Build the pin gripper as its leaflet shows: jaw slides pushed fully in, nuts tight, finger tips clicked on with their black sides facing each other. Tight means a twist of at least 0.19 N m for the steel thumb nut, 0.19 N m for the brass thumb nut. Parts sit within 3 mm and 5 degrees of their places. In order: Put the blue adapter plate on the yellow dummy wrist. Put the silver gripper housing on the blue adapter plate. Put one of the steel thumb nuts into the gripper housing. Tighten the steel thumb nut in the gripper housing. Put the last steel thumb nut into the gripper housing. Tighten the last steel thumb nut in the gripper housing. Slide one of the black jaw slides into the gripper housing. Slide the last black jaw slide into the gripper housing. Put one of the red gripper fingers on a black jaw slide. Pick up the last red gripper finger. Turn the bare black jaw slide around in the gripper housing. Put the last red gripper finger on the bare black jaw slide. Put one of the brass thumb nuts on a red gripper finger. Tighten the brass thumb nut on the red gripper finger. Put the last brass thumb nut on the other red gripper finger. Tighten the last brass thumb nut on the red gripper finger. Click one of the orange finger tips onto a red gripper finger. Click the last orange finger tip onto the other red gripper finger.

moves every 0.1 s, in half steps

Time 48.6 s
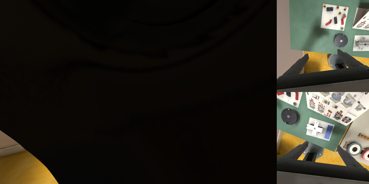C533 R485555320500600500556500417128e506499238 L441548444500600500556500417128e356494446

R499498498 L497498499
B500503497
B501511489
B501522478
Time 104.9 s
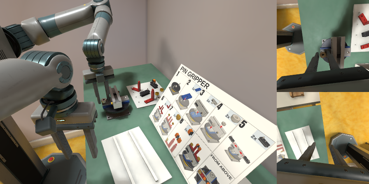C533 R458595316500600500400500496064e428520236 L454610401500600500591500541035e449513480

L498498501500492500500
L498498501500454500500
L498498501500408500500e500496500
L498498501499372498500
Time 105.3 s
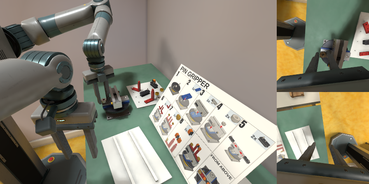C533 R458595316500600500400500496064e428520236 L454610401499600500577500564034e449513480

L498498501499354498500
L496498501500348500500e499494498
L498498501500346500500
L499498503500344500500e499488496
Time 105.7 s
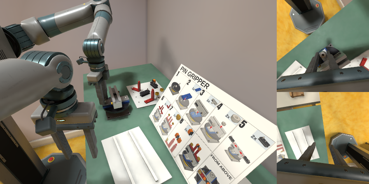C533 R458595316500600500400500496064e428520236 L454610401500600500517500599034e448512480

L498500501500344500500
L498500501500344500500
L496500501500344500500e501494496
L498498501500344500500
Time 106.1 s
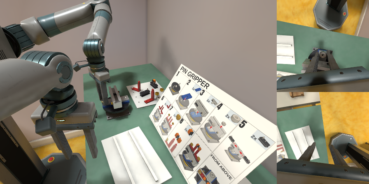C533 R458595316500600500400500496064e428520236 L454611401500600500431500572034e448511479

L498498501500344500500
L498498501500344500500e500492494
L498498501500344500500
L498498501500344500500
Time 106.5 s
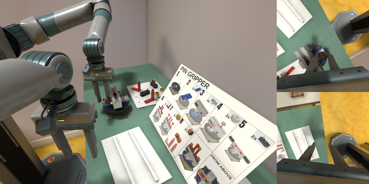C533 R458595316500600500400500496064e428520236 L454610401500600500400500497034e448509479

L498498501500344500500e500490494
L498498501500344500500
L498498501500344500500
L498498501500344500500e500490494
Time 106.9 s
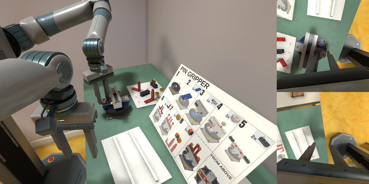C533 R458595316500600500400500496064e428520236 L454610401500600500435500424034e448508478

L496500501500344500500
L499500503500344500500e499488492
L498498501500344500500
L498498501500344500500
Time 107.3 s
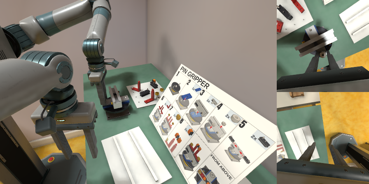C533 R458595316500600500400500496064e428520236 L454610401500600500512500401034e448506477

L498498501500344500500e500490494
L496498501500344500500
L498498501500350500500
L498498501500390500500
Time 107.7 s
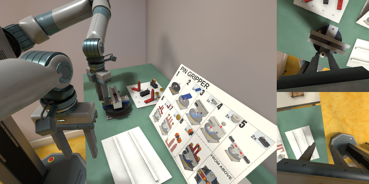C533 R458595316500600500400500496064e428520236 L454610401500600501581501441034e448504476

L498498501499434498500
hold
hold
hold
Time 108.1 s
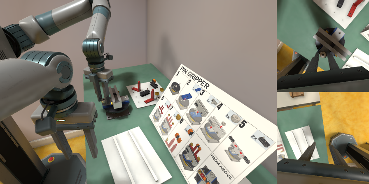C533 R458595316500600500400500496064e428520236 L454610401500600501591500458034e448504476

hold
hold
L498500501498500501466
hold
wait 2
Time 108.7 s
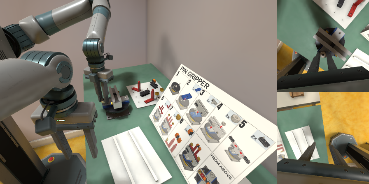C533 R458595316500600500400500496064e428520236 L454610401500600500591500458026e447504476

L499498503500508500500e501496496
L498500501500546500500e501500497
L498500501500590500500
L498500501500626500500
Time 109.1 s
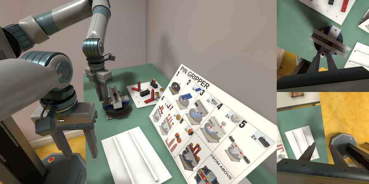C533 R458595316500600500400500496064e428520236 L454610401500600500576500436026e447504476

L498500501500644500500e503514503
L498500501500652500500
L498500501500654500500
L498500501500654500500e503512503
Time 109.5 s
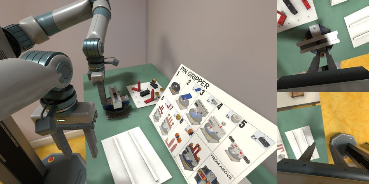C533 R458595316500600500400500496064e428520236 L454610401500600500507500400026e448506477

L498500501500654500500
L498500501500654500500
L498500501500654500500e503512503
L498500501500654500500
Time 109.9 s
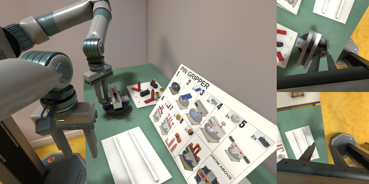C533 R458595316500600500400500496064e428520236 L454610401500600500432500427026e448508478

L498500501500654500500
L498500501500654500500e502512506
L498500501500656500500
L498500501500656500500e501508504
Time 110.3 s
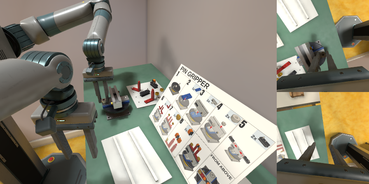C533 R458595316500600500400500496064e428520236 L454611401500600500400500501026e448509478

L498500501500656500500
L498500501500654500500
L498500501500654500500e503510501
L498500501500654500500
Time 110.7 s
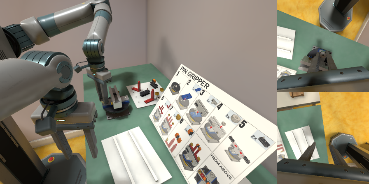C533 R458595316500600500400500496064e428520236 L454611401500600500433500574026e448511479

L498500501500656500500
L498500501500656500500e501508504
L498500501500656500500
L498500501500656500500
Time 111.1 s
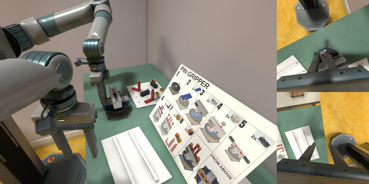C533 R458595316500600500400500496064e428520236 L454611401500600500507500600027e448512479

L498500501500658500500e501506504
L498498501500658500500
L498498501500648500500
L498498501500612500500
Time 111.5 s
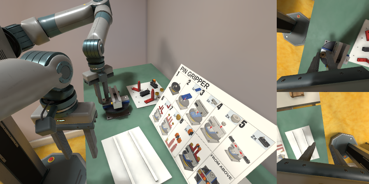C533 R458595316500600500400500496064e428520236 L454611401500600500578500563026e448513480

L498498501500566500500
hold
hold
hold
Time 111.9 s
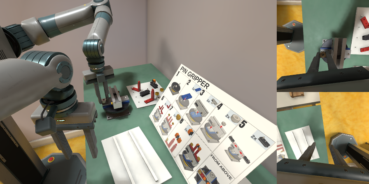C533 R458595316500600500400500496064e428520236 L454611401500600500588500548026e449514480

hold
L499498503500504500515
hold
L496498501500502500500
hold
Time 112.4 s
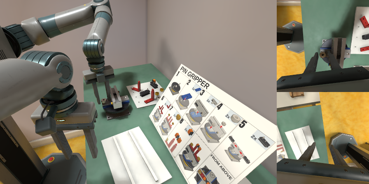C533 R458595316500600500400500496064e428520236 L454611401500600500588500547041e448514480

L498496501
L498484501
L498466501
L498438501e485460507
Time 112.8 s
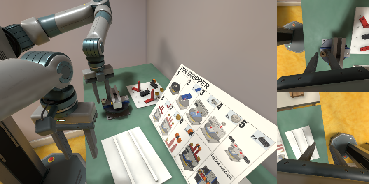C533 R458595316500600500400500496064e428520236 L454609401500600500588500547041e448513480

L501412502500498500500e478442509
L512386505500484500500e470430512
L526374510500466500500e465428516
L549380520500434500500e465436516
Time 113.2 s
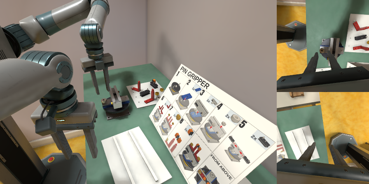C533 R458595316500600500400500496064e428520236 L456594401500600500585500552041e444503482

L569398526500406500500e468444512
L584420532500386500500e475456506
L591440533500376500500e483466499
L593456535500370500500e489472493
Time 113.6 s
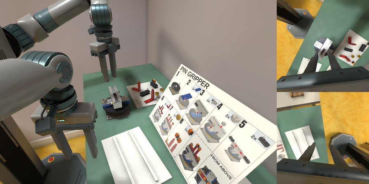C533 R458595316500600500400500496064e428520236 L467580406500600500546500589041e439495484

L596470536500370500500e496480489
L598480537502368499500e503484482
L601490539502370499500e509490476
L603498538501370497500e514496472
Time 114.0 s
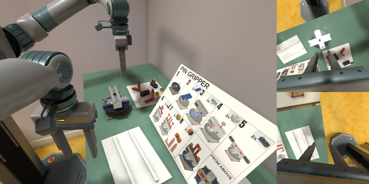C533 R458595316500600500400500496064e428519236 L483576411499600500477500597041e439492482

L603506538501370497500e517500469
L600516537501368497500e522504463
L598524537501368497500e527512460
L596532536501368497500e534534468
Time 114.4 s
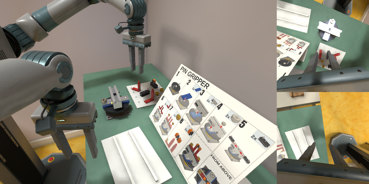C533 R458595316500600500400500496064e428520236 L499578417499600500420499559041e441492477

L593540535501370497500
L588552532501370497500
L584562532501370497500e541566470
L574570528501368497500e540566468
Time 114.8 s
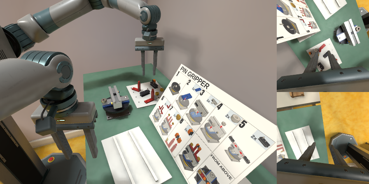C533 R458595316500600500400500496064e428519236 L513586422499600500400499493041e447499473

L568580526501370497500e539578472
L558594523499376498500e539582472
L549608520499386498500
L536614514499412498500
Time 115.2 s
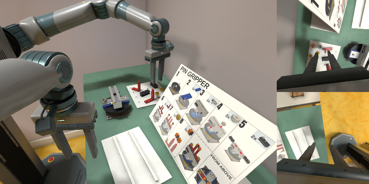C533 R458595316500600500400500496064e428519236 L523599426499600500426499433041e452510469

L522610510499440498500
L510596505
L503578503e515564493
L501558502501494497500e511552494
